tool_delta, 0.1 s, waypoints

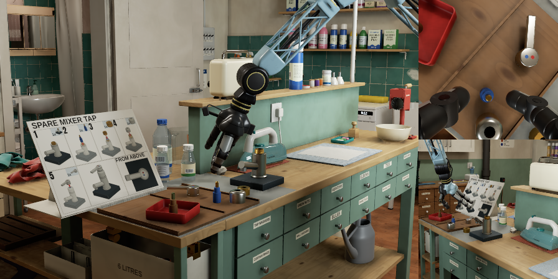R 20 347 1593, -38 92 7, 0 -8 100, 42, tips 0 -34 176, 30 122 160, 0 31 178, -30 125 157. Camera 482, 0 17 99, 100 0 0

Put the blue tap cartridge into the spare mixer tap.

R483506523499499501501t500500500i500504496m500500500r500499501
